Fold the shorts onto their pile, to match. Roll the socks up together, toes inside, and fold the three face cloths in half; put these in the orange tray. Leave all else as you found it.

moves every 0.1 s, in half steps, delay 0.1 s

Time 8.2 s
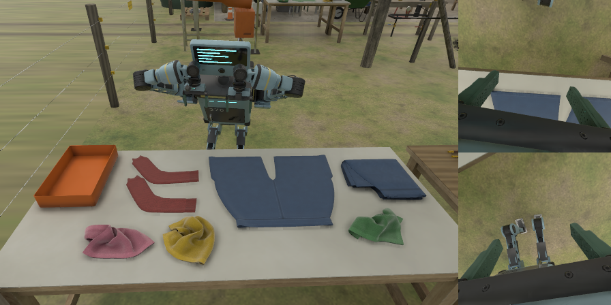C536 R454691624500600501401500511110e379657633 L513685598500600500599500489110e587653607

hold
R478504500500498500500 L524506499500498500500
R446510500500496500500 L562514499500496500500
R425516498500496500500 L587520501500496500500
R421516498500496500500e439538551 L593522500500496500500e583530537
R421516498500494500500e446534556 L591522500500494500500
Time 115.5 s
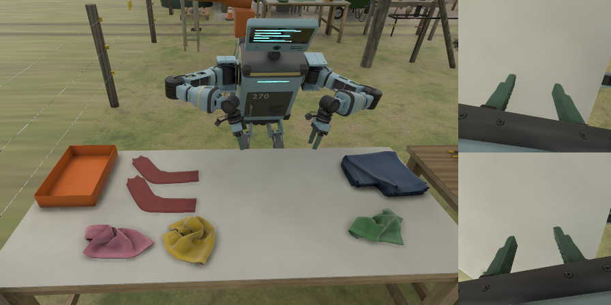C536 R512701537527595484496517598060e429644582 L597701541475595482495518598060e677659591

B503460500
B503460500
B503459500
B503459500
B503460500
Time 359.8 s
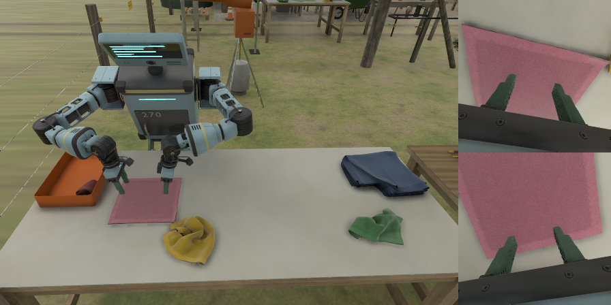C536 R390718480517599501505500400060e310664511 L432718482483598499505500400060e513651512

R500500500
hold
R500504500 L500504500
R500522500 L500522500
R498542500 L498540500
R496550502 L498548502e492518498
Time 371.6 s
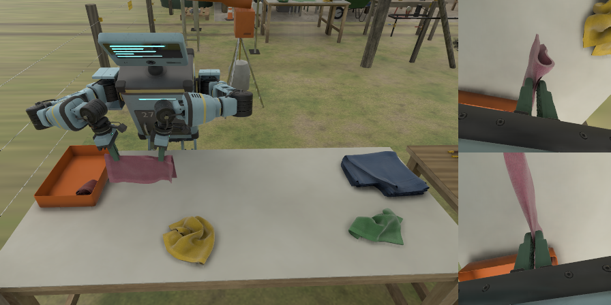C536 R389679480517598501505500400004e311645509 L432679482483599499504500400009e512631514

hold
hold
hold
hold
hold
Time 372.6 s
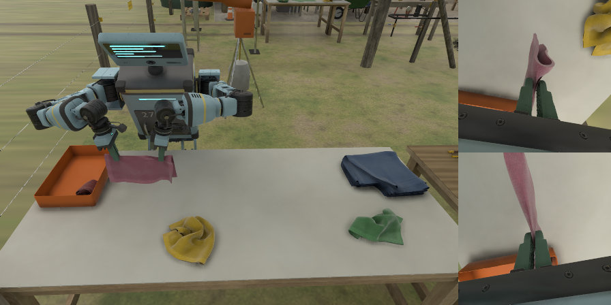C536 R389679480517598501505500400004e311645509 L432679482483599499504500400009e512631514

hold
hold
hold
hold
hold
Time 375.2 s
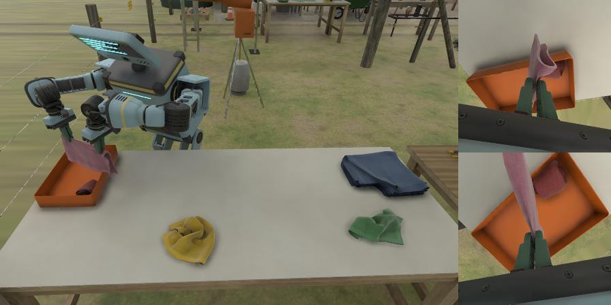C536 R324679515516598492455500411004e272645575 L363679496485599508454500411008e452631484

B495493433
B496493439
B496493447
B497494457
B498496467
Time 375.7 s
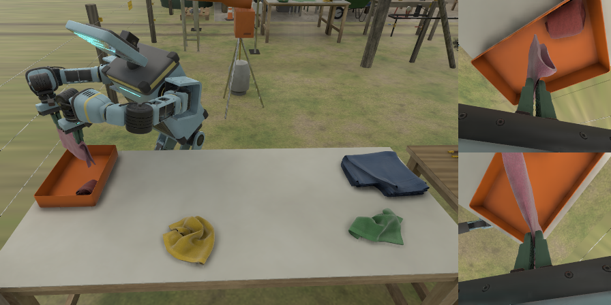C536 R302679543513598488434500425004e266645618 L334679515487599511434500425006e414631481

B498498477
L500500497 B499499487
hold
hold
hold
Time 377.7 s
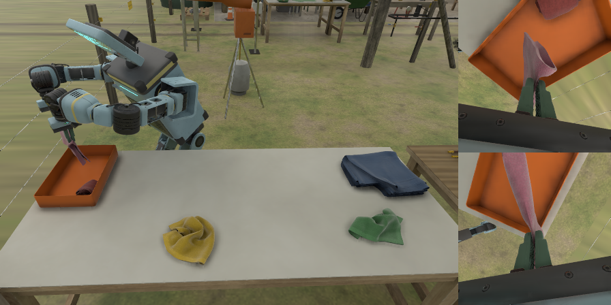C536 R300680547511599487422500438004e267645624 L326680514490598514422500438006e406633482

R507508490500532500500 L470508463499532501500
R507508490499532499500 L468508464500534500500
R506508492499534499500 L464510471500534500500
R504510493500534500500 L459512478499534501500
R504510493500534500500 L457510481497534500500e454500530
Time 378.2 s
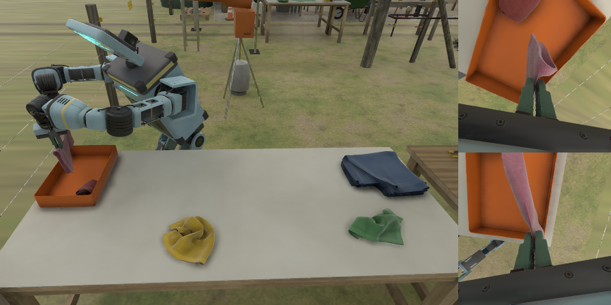C536 R302682544506598484406500465004e267646622 L316682505494598517406500465006e397637486

R504512493500534500500 L458510482497534500500
R506512494500534500500e503494492 L458510482499534501500
R506510494500532500500 L461512482500532500500
R504504496499520499500 L478506488500520500500
L493502496499508501500
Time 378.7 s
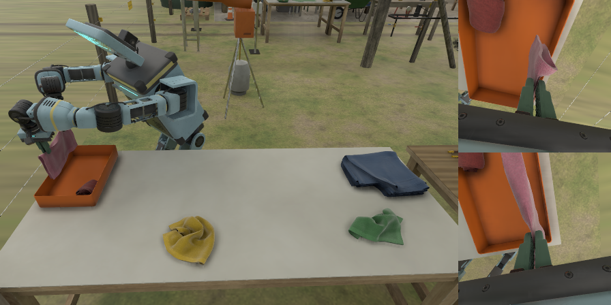C536 R303685543501598483400500494004e268645620 L305685501499598518400501494006e384638495

hold
hold
hold
hold
R499500501
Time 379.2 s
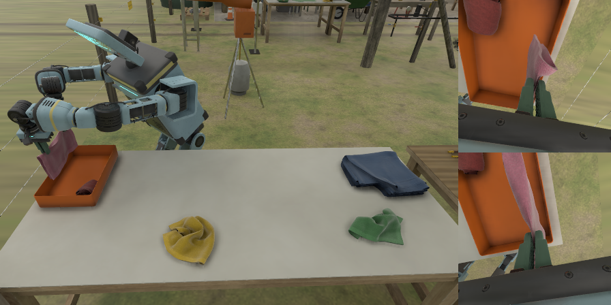C536 R303685543501598482400500495004e268646620 L305685500499598517400500495006e383639496

hold
hold
R500500500
hold
hold
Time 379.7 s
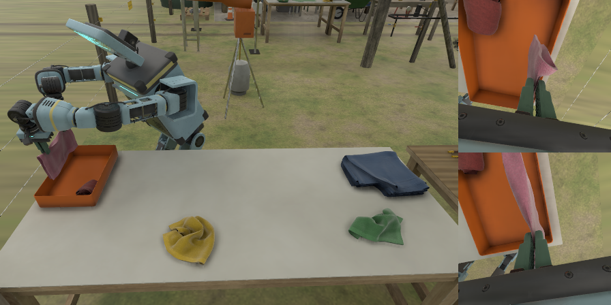C536 R303685543501598482400500495004e268646620 L305685500499598517400500495006e383639496

hold
hold
hold
hold
hold
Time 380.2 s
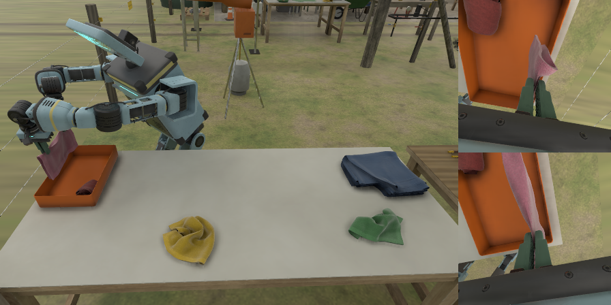C536 R303685543501598482400500495004e268646620 L305685500499598517400500495006e383639496

hold
hold
hold
hold
hold
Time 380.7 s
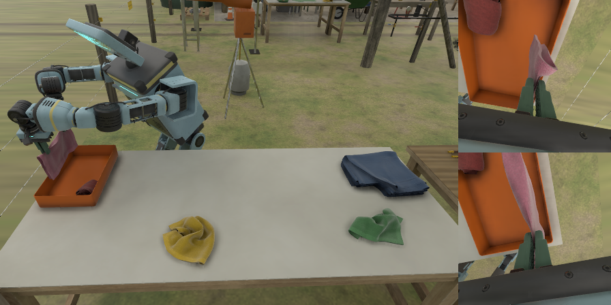C536 R303685543501598482400500495004e268646620 L305685500499598517400500495006e383639496

hold
R490522501 L492522500
R482542498501502501500 L483544500
R483550500500502508500 L483552500498502507500
R489548500498500516500 L490548498498502516500
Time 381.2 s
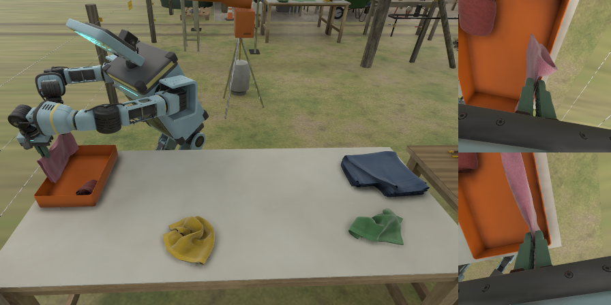C536 R301691542500598483400499495004e268648621 L303691500498598517400499495006e381641498

R496546499498500518500 L496546499498500518500
R500546500501502518500 L499544499498500518500e533524471
R507538502500502514500 L507538502500502517500e539518468
R518530502500500511500 L518530502501502513500
R527526502500500511500 L525526501500500508500
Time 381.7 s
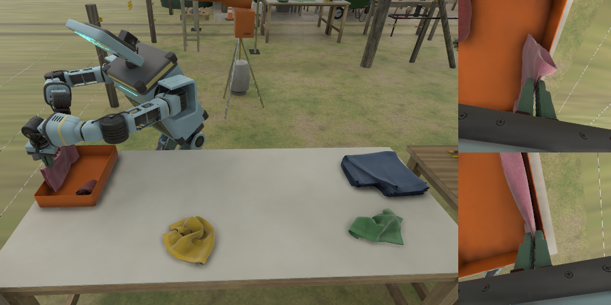C536 R301704543485597482401484495004e269653618 L304704500483597517402483496006e391649489

R528528501500500511500 L528526501500500508500
R525526501500500508500e509504478 L528526501500500511500
R527526502500500508500 L527528502500500511500
R530530502500500508500 L530532502
R534536504500500506500 L534534501500500506500
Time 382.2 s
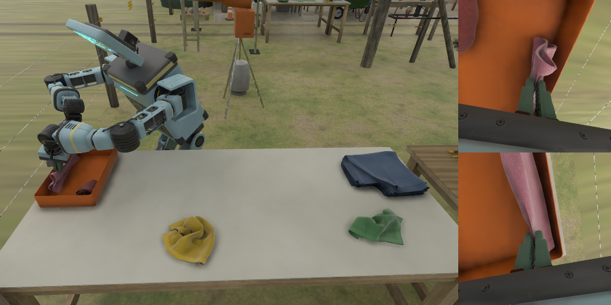C536 R308710543477596481403476495004e271655613 L311711501475596516403476495006e400653483

R535536502500500506500 L535536502500500506500
R537536501500500506500 L535536502500502506500
R532536502 L534534501
R530534502 L530534502
R528532501 L527534502e524508493
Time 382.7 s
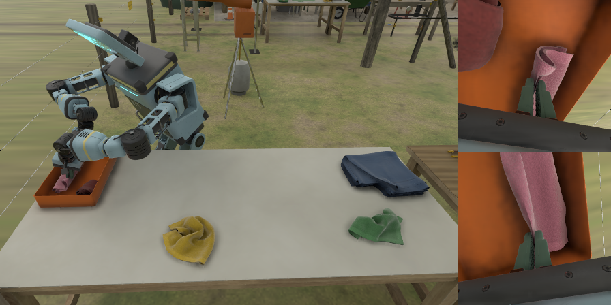C536 R318720543474595481404472495004e275662606 L320720501472595516404472496006e411659479

R527534502 L528534501
R525534501 L525532501
R521534502 L521534502
R511520500 L511522500
R503508500
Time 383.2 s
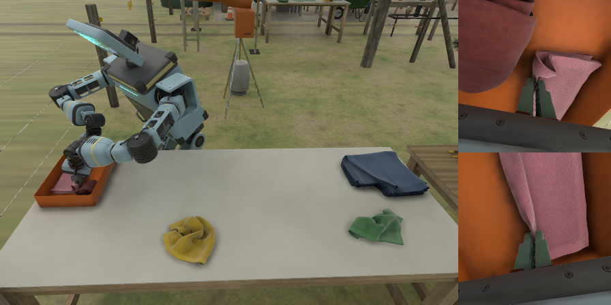C536 R325730544474595481404472495004e279668602 L327730501472595516404473496006e417662478

hold
hold
R500498500501500499511 L503500500500498500510
R503498500500500497526e499492499 L503498500499498499524
R503496500 L503496500500500497500
R506496500500500497505 L504496501500500497504
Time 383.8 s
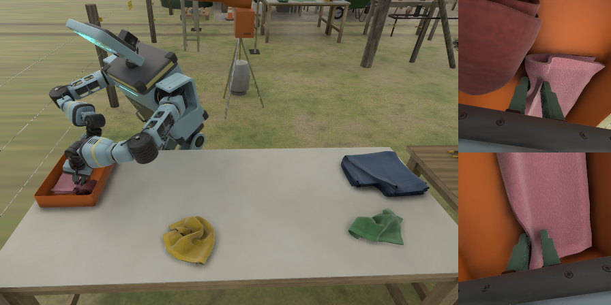C536 R325729544475595481404473495027e279668602 L327730501473595516404473495029e417662478

R517494500500500492500 L515494505500500492500
R527492502502500484500 L527492510502500484500
R530492502502500482500 L529492513502500482500
R530488502500500483508 L528490512502500482507
R518468505500500486500 L518468505500500486500
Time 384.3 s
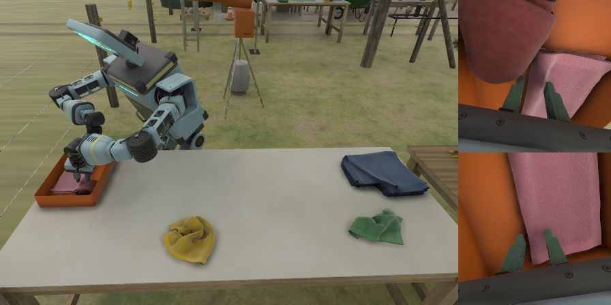C536 R330728544484597482402483495032e278668603 L332728503483597517402483495033e416660478

R508446506500500489505 L509446497500500489505e489464500
R501436507500500489500 L503436494500500489500
R500436508500500489505 L502434493500500489506
R501436510500500489500 L500436492500500489500
R501440507502500490500 L500438492502500490500
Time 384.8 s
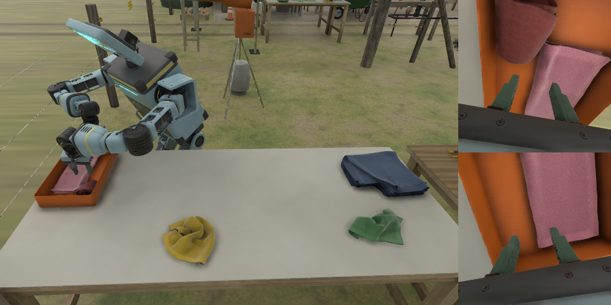C536 R333712546497598482400496495050e275662606 L335712502495598517400496495050e413650478

R501464504 L501464496
L500488500500500497500
hold
hold
R500500500 B500500501
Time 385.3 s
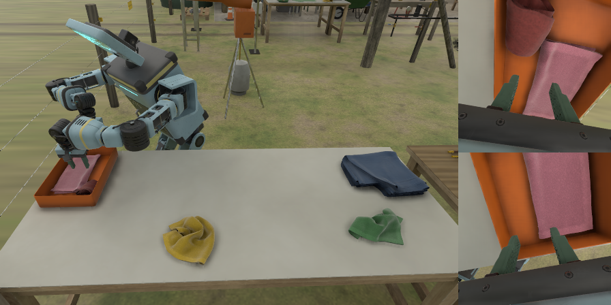C536 R333706547500599483400500495050e274660607 L335706502499599517400500495050e412648478

B500502506
B500506515
B499511527
B498515538
R503500497500500500500 L503500497 B498518547
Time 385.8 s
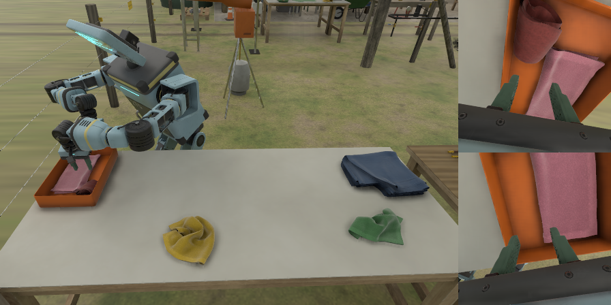C536 R337706542501598483400500491050e277660599 L341706498499599517400500490050e420648477

B498521555
R500500500 B497524563
B496526569
B496528573
B496529576
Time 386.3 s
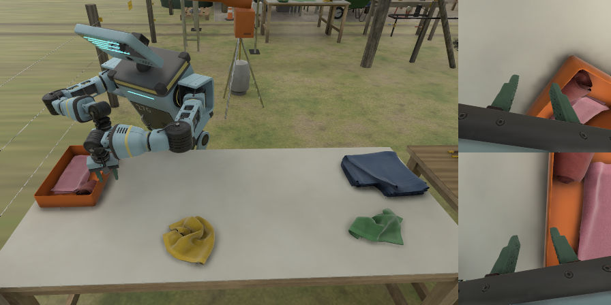C536 R368706520506599484406500466050e298660557 L384706478494599516406500466050e469648479

B496529578
B496529577
B496528575
B496527571
B497525566
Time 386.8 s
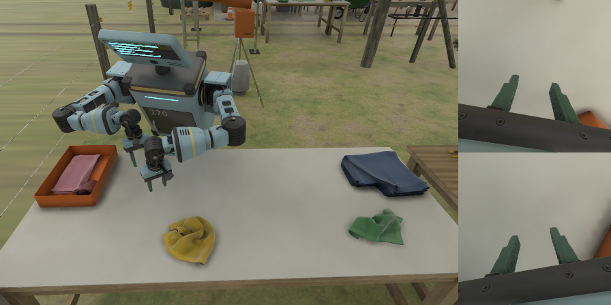C536 R406706506510599486418500443050e325660526 L432706470490598514418500443050e510648491

B497522559
B497519552
B498516543
B499513533
B500509522
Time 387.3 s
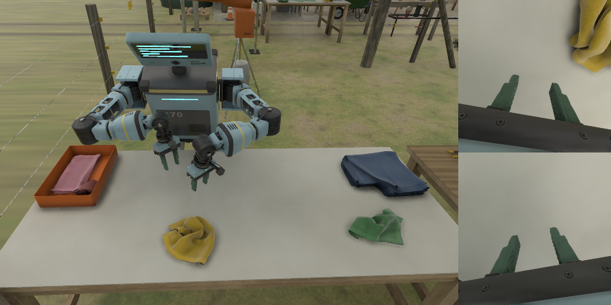C536 R441706503512599488433500426050e359660503 L475706473487598511433500425050e547648513

B500504511
hold
hold
hold
hold
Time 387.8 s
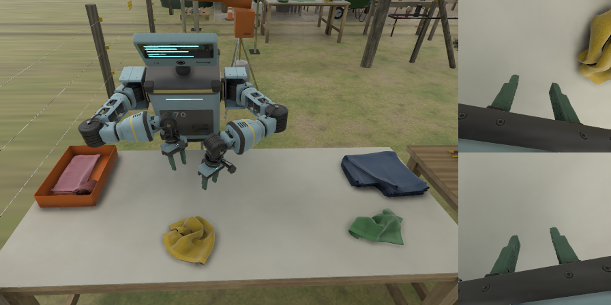C536 R445706503513598489435500424050e361660501 L479706474487599511436500423050e549648515

R500498496500498500500 L502500496498502500500
R491492473500492498500 L503492480492508494500
R485486447498484498497 L506486460485516489500
R482482435498480496500 L507482450483520487500
R483482437498478496500 L509484450483520485500
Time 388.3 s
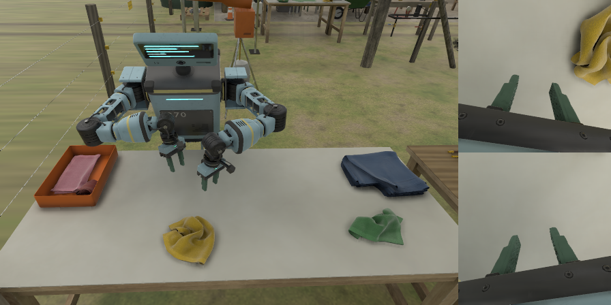C536 R444704497515598489441500420047e359659502 L480704470491599506431498428050e547647513

R481482437498478498500 L509484450481520485500
R481480437498478496500 L509482450481520487500
R481482437496480496500 L509482450481520487500
R483482437496480496497 L507482450481520485500e478478493
R483482437498478498500 L507482450481520485500e484478497
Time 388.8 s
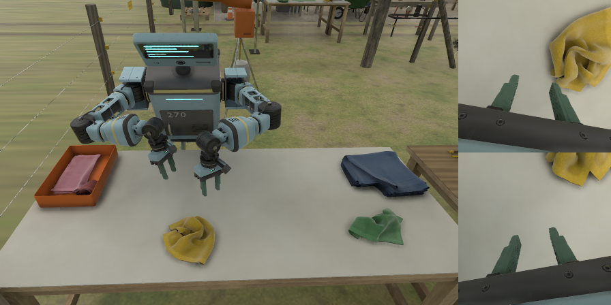C536 R438699478521597492460501408047e353657504 L483699455505599487417497445050e540641510

R481482437498478498500 L507482450481520487500e486484497
R483482437498480496500 L509482450481520487500
R486482435496480496500 L505480450481520487500
R496484434498482496500 L495482444484518491500
R506482428498484496500e537484486 L487482437488516495500
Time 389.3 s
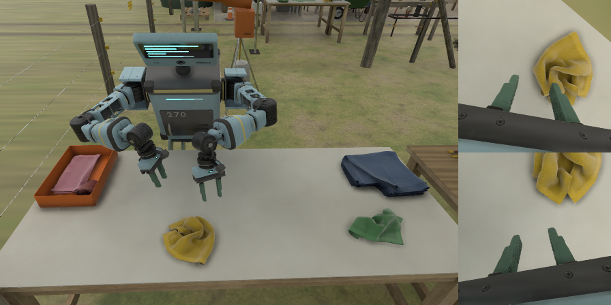C536 R434694462525597495477501403044e354655503 L484694442513595470408500460050e536638510

R512482427498484494500e545482484 L481484437490516497500
R512482427498486494500 L481484437492518498500
R512482429498486494500 L481482437490518497500
R512484429498486496500 L481482439490516497500
R512486437498488496500 L483486447492514498500
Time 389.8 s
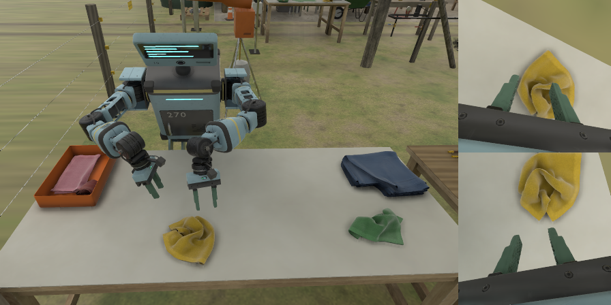C536 R437689442531595499492501400044e368651499 L480690425510591460403500476050e525639506

R509486444498490496500 L486488455492512498500
R507490454498492498500 L488490461492510500500
R505494474498494500500 L493492476496506500500
R502500492498498500500
R498500498
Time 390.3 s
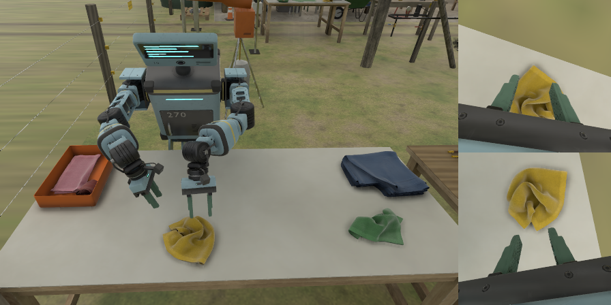C536 R439687429534594501502501400044e387645498 L476687413506588454401500486050e513640505

hold
L500500500
hold
R500506500 L500506500
R500522500502500500500e502530496 L498522500e504532494
R500538500e500560492 L500540500502500500500e509564490
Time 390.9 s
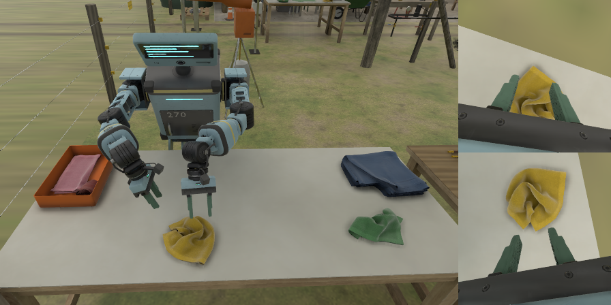C536 R439687429534594500502500400044e387648497 L476687413507588453401500486050e514643505

R500552500e497578490 L502554500e511580489
R500548498e496574492 L500550498e510576493
R500548500e498568494 L500548500e506570492
R500540500e498558494 L500538500e506558494
R500536500e498554494 L500538500e504554494
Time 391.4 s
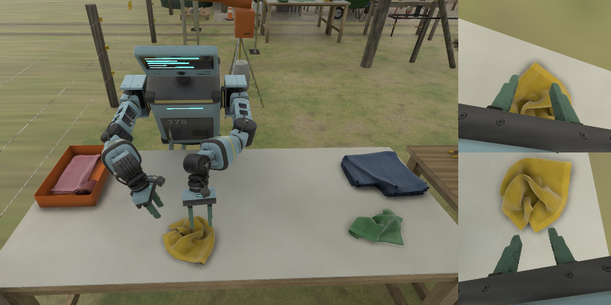C536 R439701429534594502502501400044e386667495 L476701413506589454401500486050e516663502

R500538500e500556496 L500540500e504556494
R500538500e500556496 L500538500e504556494
R502538500e502556496 L500536500e502556494
R500536500e502556496 L500534500e502556494
R500526500498500500500e504552494 L500526500498500500500e502552494
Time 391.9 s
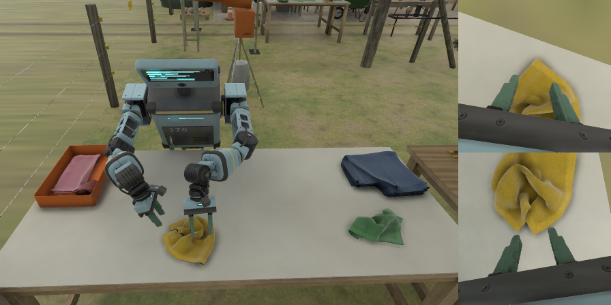C536 R439712429534594502502501400044e386683494 L476712413506589454401500486050e517678501

R500512500e506532498 Le500536494
R500502500e506514500
R500498500
hold
hold
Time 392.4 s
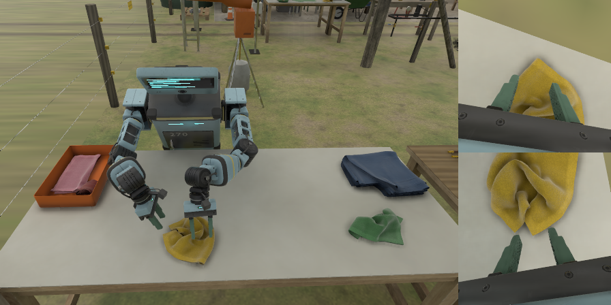C536 R439714429534594501502500400044e387687494 L476714414506588454401500486050e517683500

R502506498 L500506496
R512520495 L495522486
R525538487 L488538471500500498500
R531546484 L484548465
R529544486 L486544467
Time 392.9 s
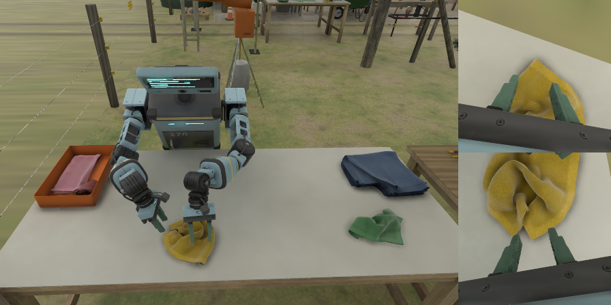C536 R442718428534594501502500400044e390687494 L475718410507588454401500486050e512683500

R518526493 L493526480
R506508498
L500500500
hold
hold
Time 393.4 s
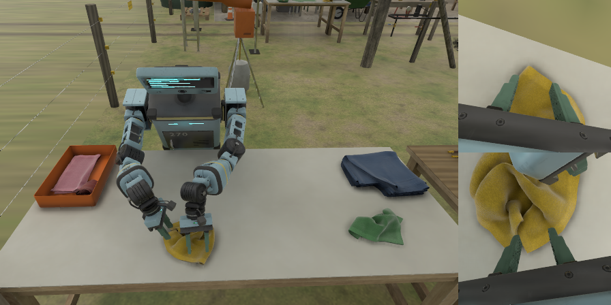C536 R446724426534594501502500400044e395687494 L473724406507588454401500486050e503682500

hold
hold
R498502500
hold
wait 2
R498518498 L498518500
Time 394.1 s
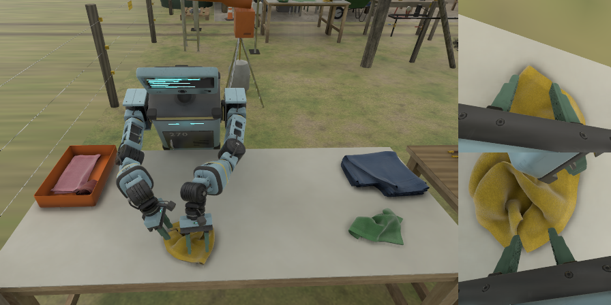C536 R446724426534594501502500400044e395687494 L473724406507588454401500486050e504683500

R498538496 L498534500
R498548498 L496544500
R498542498 L496538500
R496526498 L498524502
hold
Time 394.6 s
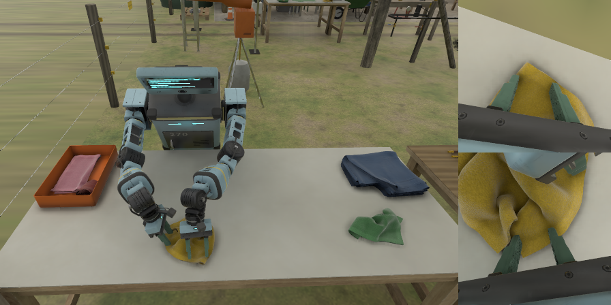C536 R445733425534594501502500400044e395691495 L472732406507588453401501486051e502686501

R500506500500502500497
R500506500500500500496
hold
hold
R500506498
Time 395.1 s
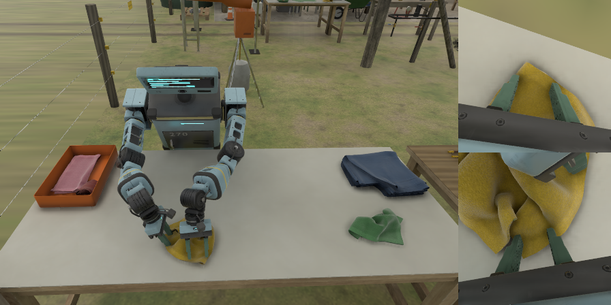C536 R445734426535594500502500400040e395691495 L472732406507588453401501486051e503687501

R500508498
hold
R500508498500500502503 L500510500502500502500
hold
hold
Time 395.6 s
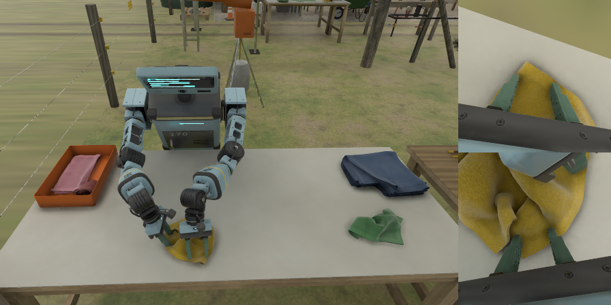C536 R445734425534594500502500400043e395691495 L472732406507588453401501487051e503687501

R500508500500500500497
hold
hold
R500508498502502500496 L500510500502500502492
hold
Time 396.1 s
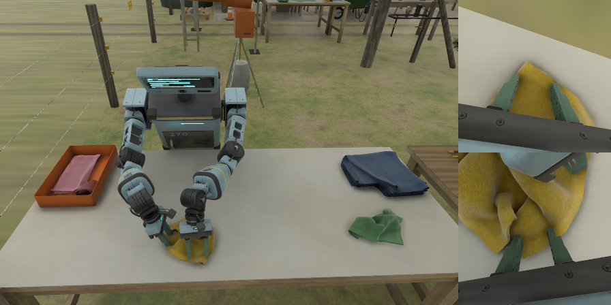C536 R445734425534594501501500400036e395691495 L472732406507588453401501487048e503687501

R500508498500500500500
hold
hold
R500508498500500500493 L498510500502500502492
hold
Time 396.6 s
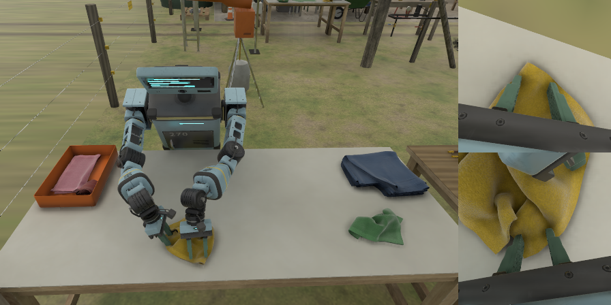C536 R445734425534594500502500400029e395691495 L473732406507588453401501487035e503687501

hold
hold
R498508500500500500494 L498510500502500502493
hold
hold
hold
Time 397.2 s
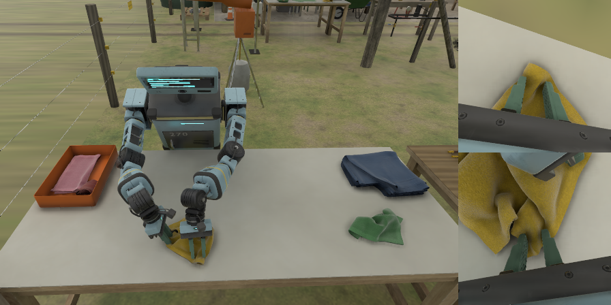C536 R445734425535594500502499400023e395692495 L473732406507588453401501487028e503687501

R500508498502500502494 L498510500502500502492
hold
hold
hold
R500508500500502500494 L498510500500500500493
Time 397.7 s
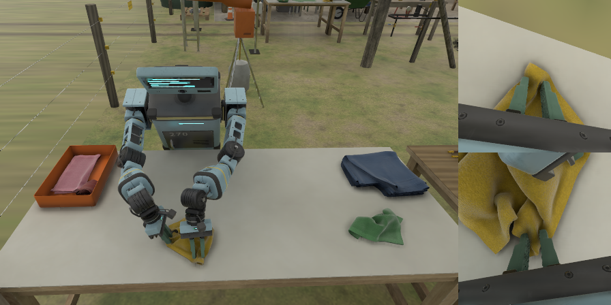C536 R445734425534594501502500400017e396691495 L473732406507588453401501487021e503687501

hold
L498510500502500502500
hold
R498508498502500500495 L498510500502500502494
hold
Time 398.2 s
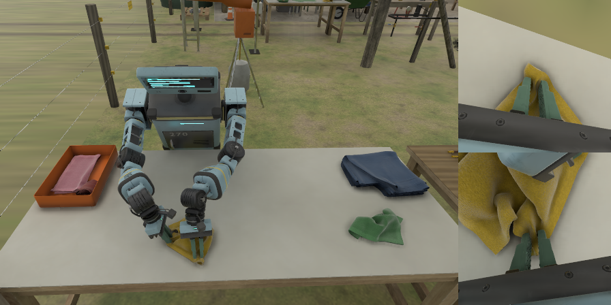C536 R445734425534594500501500400007e395691495 L472732406507588453401501487009e503687501

hold
R500508500500500500500
hold
hold
hold
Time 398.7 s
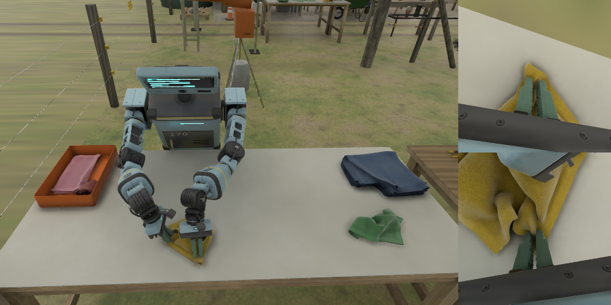C536 R445734425534594500501499400006e395691495 L472732406507588453401500487009e503687501

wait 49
R500502500 L500504500
R500488498e502480502 L500490498e494482502
R500470498500500500500e504460502 L500470498500500500500e490464503
R500450500e506448504 L500448500e490452505
R500448502e508446504 L500446502500500500495e490450505
R500458500e508450504 L500460500e488456505
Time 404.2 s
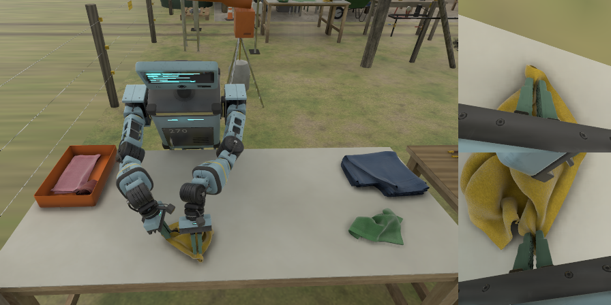C536 R445724425534594500501499400006e396681496 L472722406507588453401500487006e501677502

R500470500e508458504 L500472498e488464505
R500472500e508462506 L502474500e488466505
R498468500e510456507 L502468500e486460507
R498468500e512452507 L500466500e481456509
R500472500e516450507 L500470500e475456509
